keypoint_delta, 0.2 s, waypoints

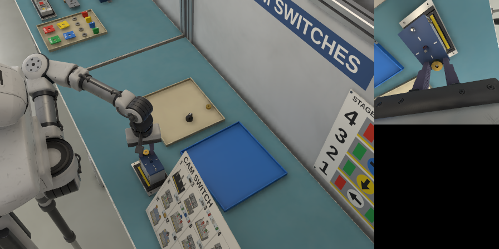R -147 1054 742, 0 100 1, -98 0 -20, 28. Base. Camera 1153, 0 77 63, 100 0 0

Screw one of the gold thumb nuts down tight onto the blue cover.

R500500500481500502518500497 B500500500
